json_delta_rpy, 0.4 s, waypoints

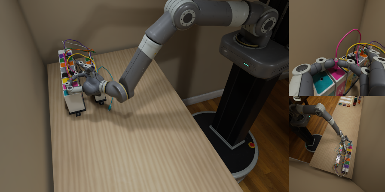R 847 -323 156, 63 -77 -6, -77 -63 1, 5, tips 0 -17 157, 30 95 176, 0 11 159, -30 94 176. Base. Camera 929 532 813, -35 -62 -70, -87 50 0

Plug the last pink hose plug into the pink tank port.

{"arm": {"position": {"x": -0.1, "y": -0.2, "z": -10.9}, "grip": 0.00, "thumb": {"thumb_x": 0.0, "thumb_y": 21.7, "thumb_z": -14.1}, "index": {"index_x": 0.0, "index_y": -0.1, "index_z": 0.1}, "middle": {"middle_x": 0.0, "middle_y": -33.2, "middle_z": -25.3}, "ring": {"ring_x": 0.0, "ring_y": 0.5, "ring_z": -0.7}}, "base": {"forward": 0.1, "left": 0.0, "turn_left": 0.0}}
